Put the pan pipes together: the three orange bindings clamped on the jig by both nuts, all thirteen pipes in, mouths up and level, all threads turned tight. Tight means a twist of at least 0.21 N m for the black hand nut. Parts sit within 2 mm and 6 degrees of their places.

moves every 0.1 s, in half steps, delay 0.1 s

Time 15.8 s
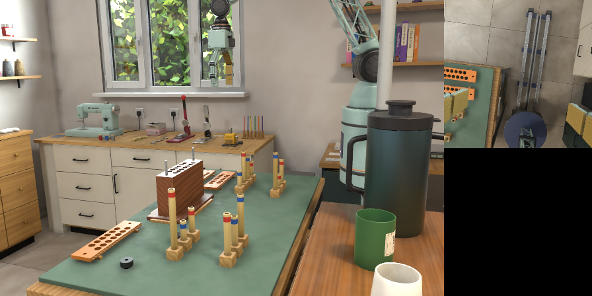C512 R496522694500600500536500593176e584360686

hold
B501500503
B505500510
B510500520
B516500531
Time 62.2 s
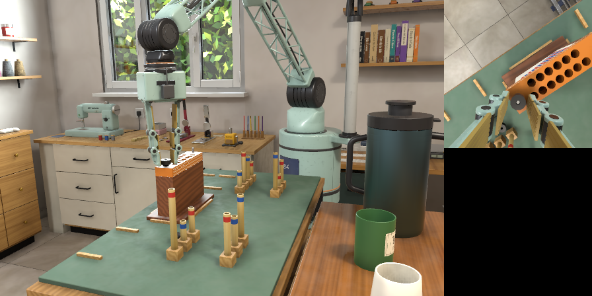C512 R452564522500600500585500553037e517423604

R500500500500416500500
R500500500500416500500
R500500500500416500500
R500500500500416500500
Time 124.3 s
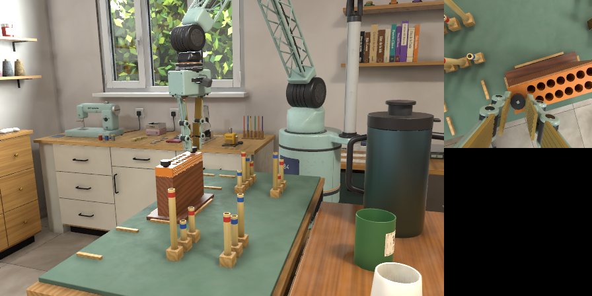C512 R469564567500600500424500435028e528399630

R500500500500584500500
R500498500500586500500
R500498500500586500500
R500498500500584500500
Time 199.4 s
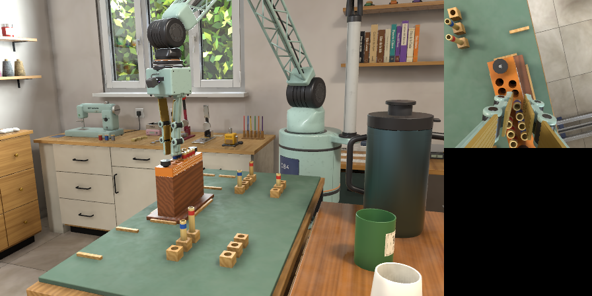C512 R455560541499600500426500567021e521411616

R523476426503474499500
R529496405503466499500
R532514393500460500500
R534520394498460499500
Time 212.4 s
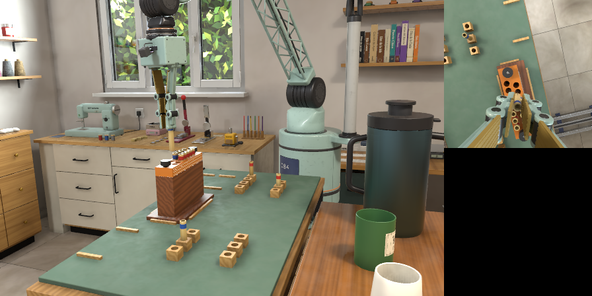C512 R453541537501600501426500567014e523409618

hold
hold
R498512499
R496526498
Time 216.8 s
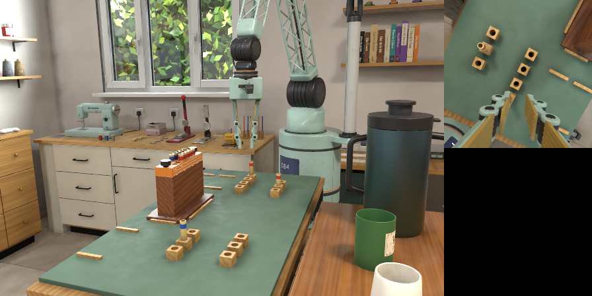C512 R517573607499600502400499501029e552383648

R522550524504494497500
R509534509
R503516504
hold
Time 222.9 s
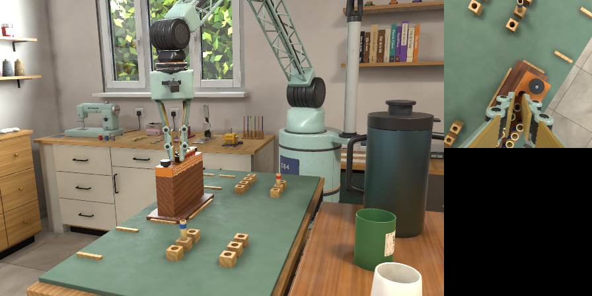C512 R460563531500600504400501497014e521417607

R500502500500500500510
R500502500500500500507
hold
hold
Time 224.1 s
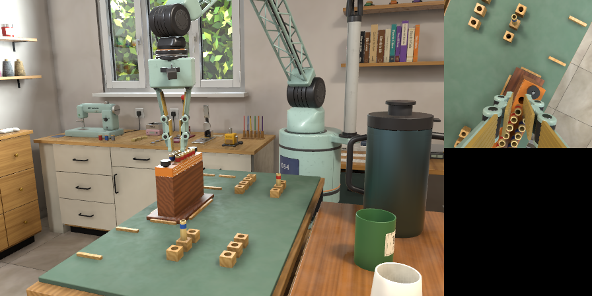C512 R461554523500600503400500508025e524417605

R513526391497538501500
R513526393495538502500
R511530392495540502500
R513536393495538502500
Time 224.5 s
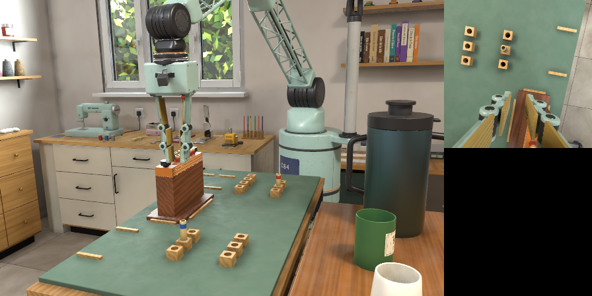C512 R463559501501600503406500535029e523431591

R511544396495536502500
R509560404495534502500
R510570416495530502500
R508578437495522502500
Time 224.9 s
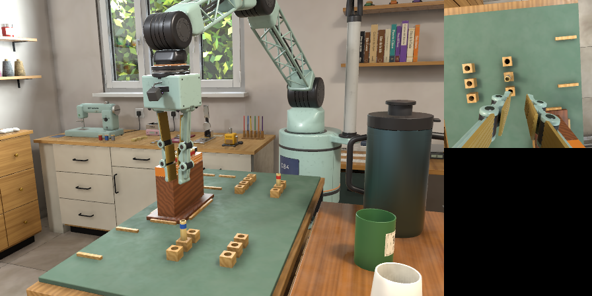C512 R465567480501600502419499558029e522450576

R504576460495514502500
R501558480
R499538493495502502500
R501518498
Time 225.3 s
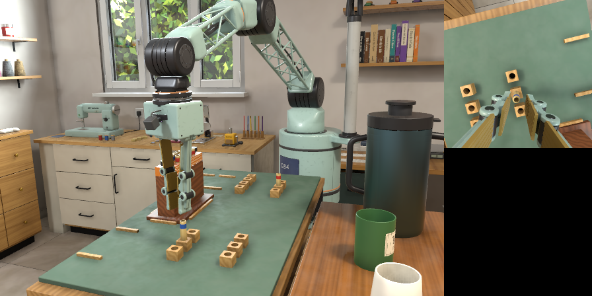C512 R467581471500600502426499567029e521463568

hold
hold
hold
R500512500
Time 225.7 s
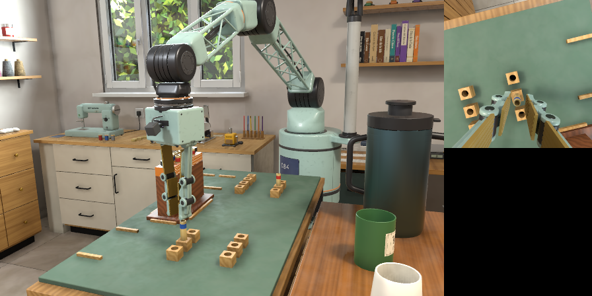C512 R467584470500600500426500567029e521463569

R500524500
R500530500
R500524500
R500512500
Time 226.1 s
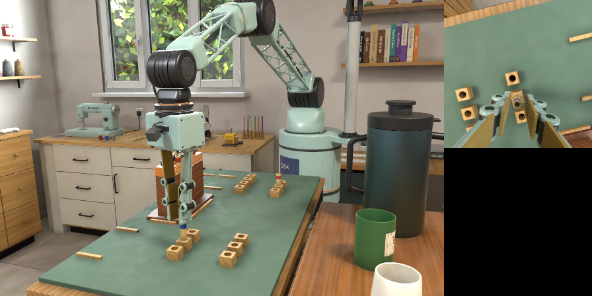C512 R467588470500600500426500567029e521464568

hold
hold
R502498501498500499478
hold
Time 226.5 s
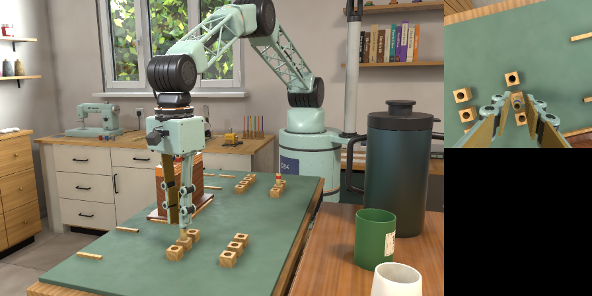C512 R467589470500600500426500567029e521465568

hold
hold
hold
hold
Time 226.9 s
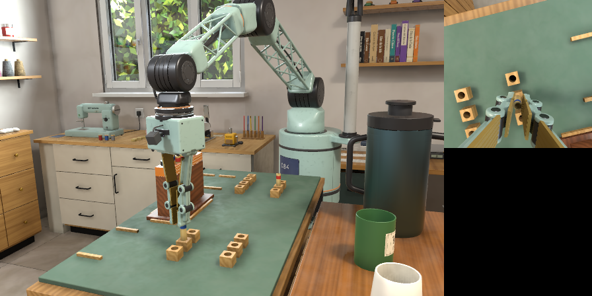C512 R467589471500600499426501567014e520464568

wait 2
R500498500
R500482500
R500460500
R499428502
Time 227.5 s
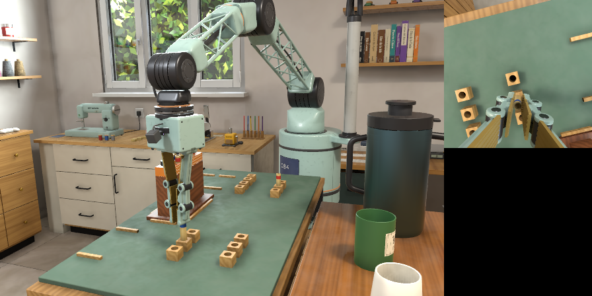C512 R467587470500600499426501567014e521463569

R497404505
R496390513503500499500
R495390524
R490398538
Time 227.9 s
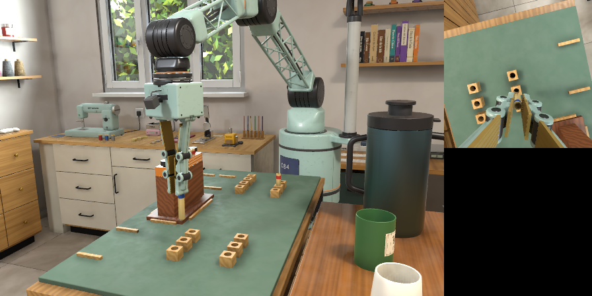C512 R466567472500600499426501567014e522455573

R486404556
R481416571
R477432587
R475450597
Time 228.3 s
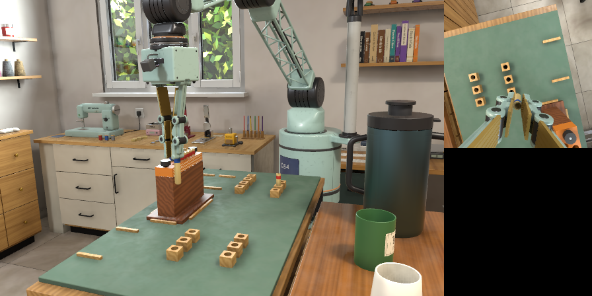C512 R463549484500600498426501567014e523440582

R474462603
R472472607
R471476608
R470478610
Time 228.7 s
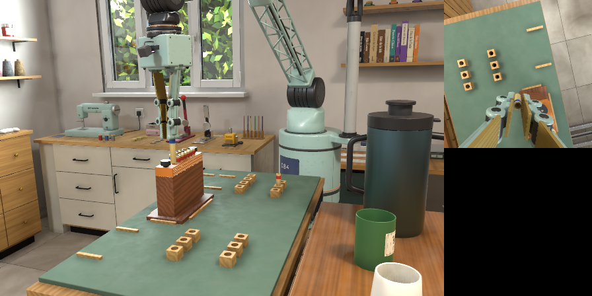C512 R458541505500600498426501567014e523424598

R471480608
R475492597
R477506582
R485520553
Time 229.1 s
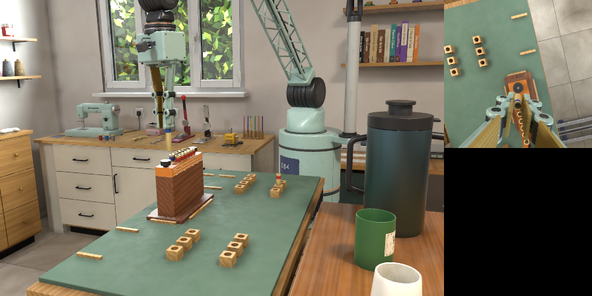C512 R453538526500600498426502567014e523412612

R494522526
R499516506
hold
hold
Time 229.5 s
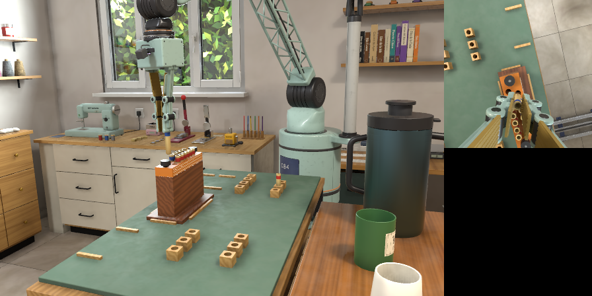C512 R452542532500600500426500567014e522411615

hold
R498514499
R498530499
R496544498
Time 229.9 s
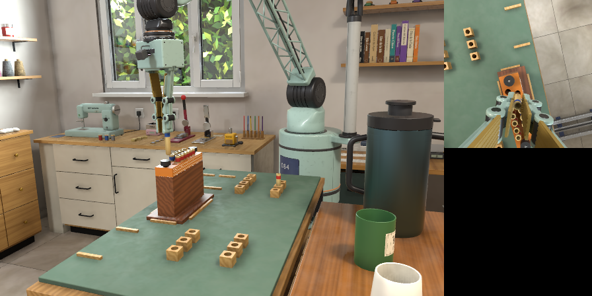C512 R451543532500600500426500567014e522412615

R500550500
R500558500
R500564500
R500552500
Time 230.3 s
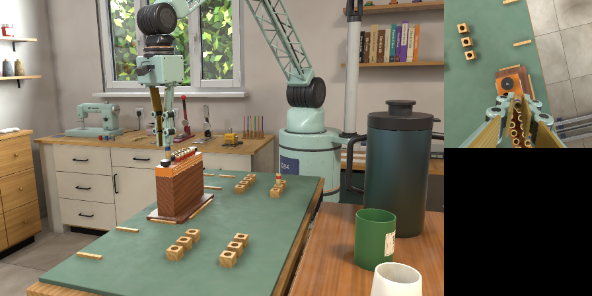C512 R451554532501600500426500567014e519415612

R501534503
R500514500
R500504500
hold
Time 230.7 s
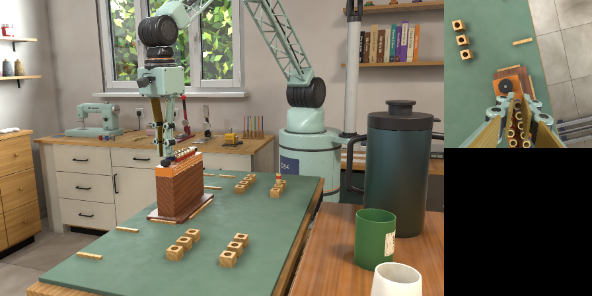C512 R451561532500600500426500567014e517418610

hold
R500500500498502499510
R500500500498502499508
R500500500500500500500
R500500500
R500490500
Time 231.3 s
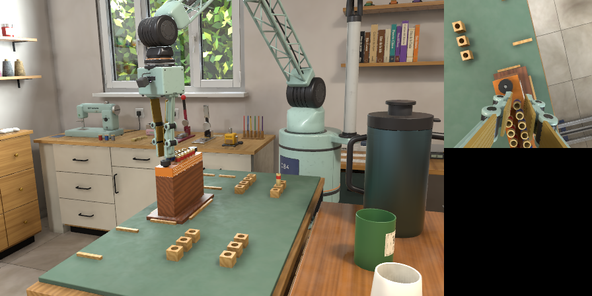C512 R451561532501600499426501568022e517417610

R500474500
R513458506500496500500
R532450516500492500500
R559462529500486500507
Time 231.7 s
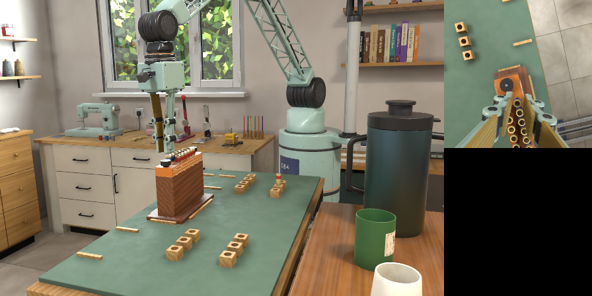C512 R452556532500600499426501567022e519415612

R581486540500482500500
R593514546501478498500
R595526547503476499500
R595532547503476499500
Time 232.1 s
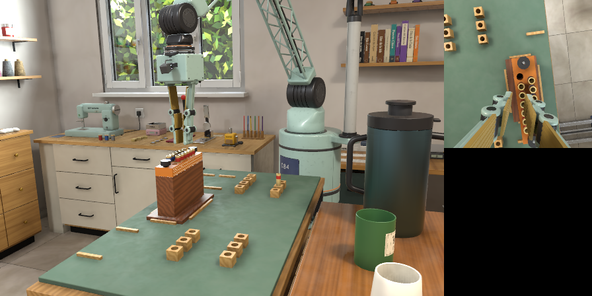C512 R467553539500600498418501557029e529405619

R596536545502478496500
R593536546502478496500
R592538545502478496500
R594536544504478497500
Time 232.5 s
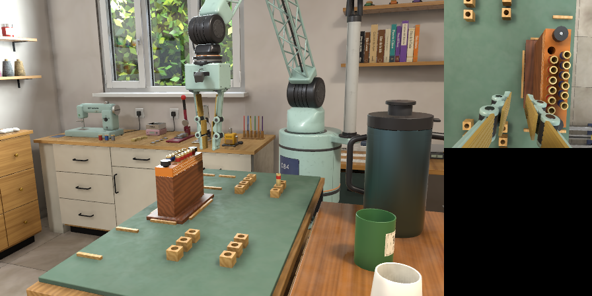C512 R486560549499600498410500543029e539398623

R593538546504478497500
R593536546502478496500
R593536546502478496500
R593536546502478496500
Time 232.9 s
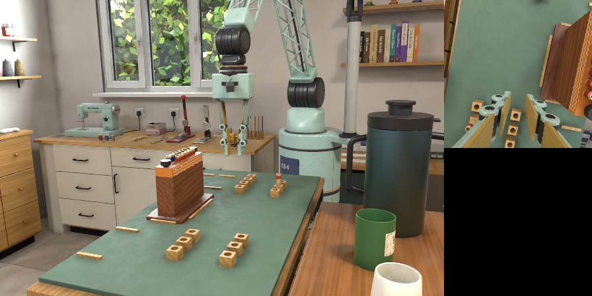C512 R506568558499600499404499528029e547394625

R594538544502478496500
R593536546502478496500
R592536545502478496500
R586536542502478496500
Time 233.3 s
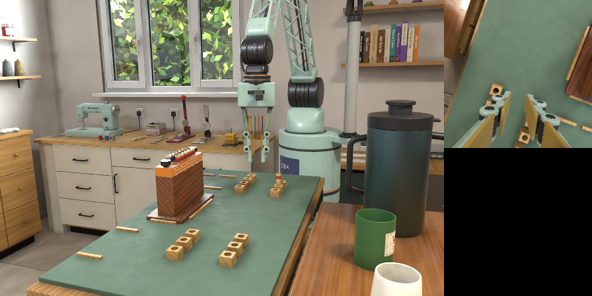C512 R525575567499600499401499512029e555392625

R575536539502482496500
R557532528502486496500
R534526517502492496500
R514518507
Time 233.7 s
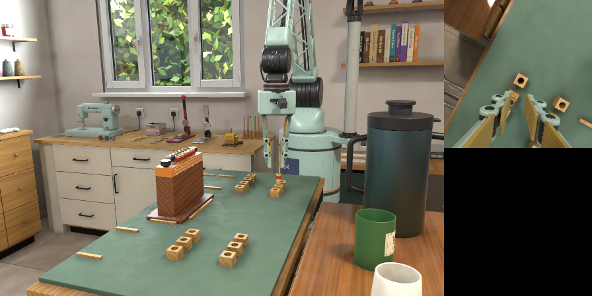C512 R541583575499600499400499499029e561392622

hold
R500502500
hold
hold
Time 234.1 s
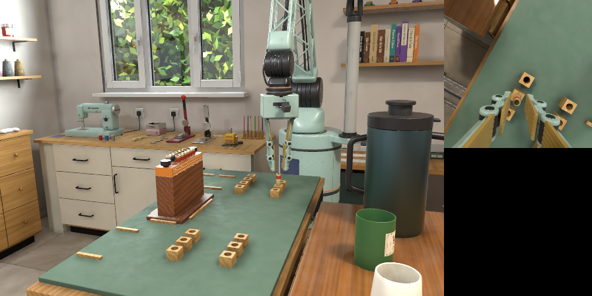C512 R543585576500600500400500498029e561393621

R501512498
R502524501
R500530500500498500500
R500522500
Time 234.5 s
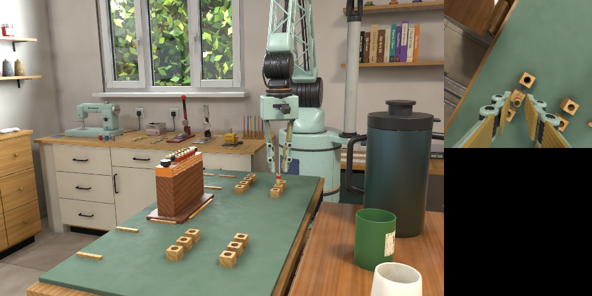C512 R543587575500600500400500498029e560394618

R500512500
hold
hold
R500500500500500500478
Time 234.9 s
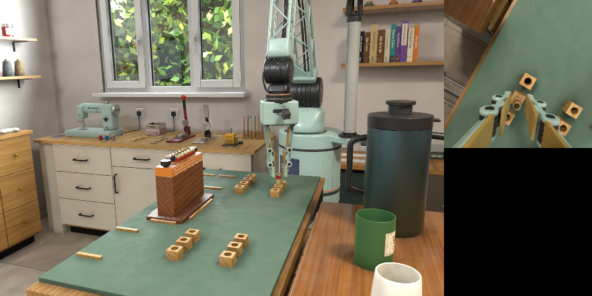C512 R543590576500600500400500497029e559396616

hold
hold
hold
hold
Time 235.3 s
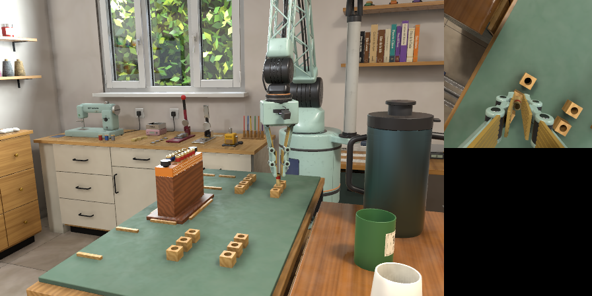C512 R543591576500600500400500497015e559396616

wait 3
R500496500
R500482500
R500462500
R493438496
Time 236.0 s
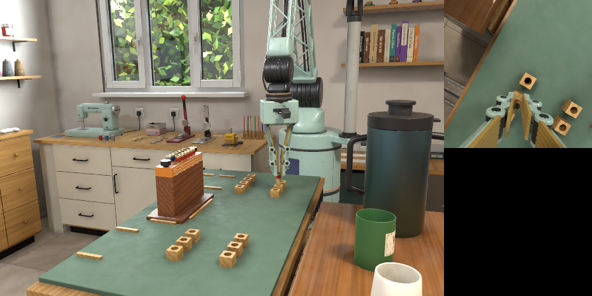C512 R543589575500600500400500497014e559395617

R479422488
R455422474
R431434459
R414448449
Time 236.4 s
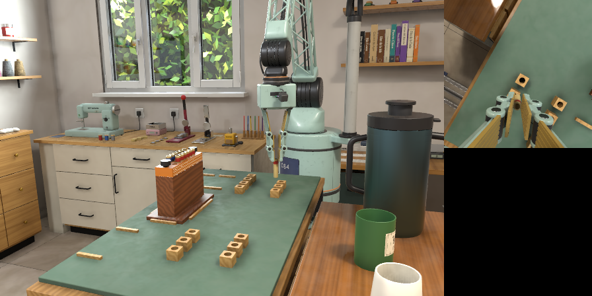C512 R539575573500600499400500497014e562388628

R408456446
R407460445
R407462445
R407462445
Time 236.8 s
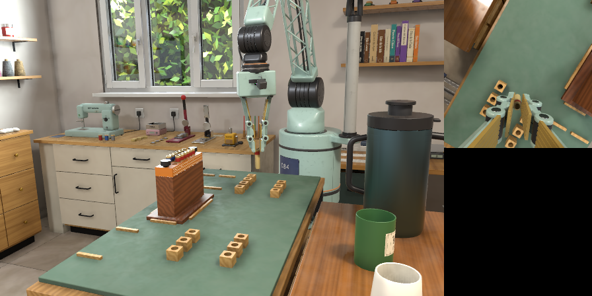C512 R521564563502600501400502497014e555390629

R407462445
R407462445
R407462445
R407462444
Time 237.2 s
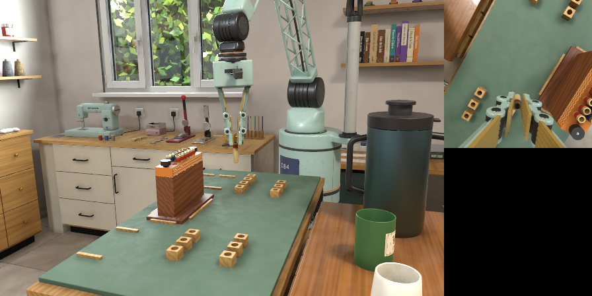C512 R502556552502600501400502497014e547393626

R407462444
R407462445
R407462445
R405462444
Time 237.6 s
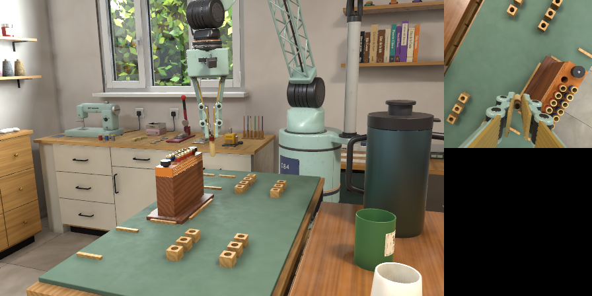C512 R483548541502600501400502497014e539399621

R407468445
R413480451
R427496458
R451512472
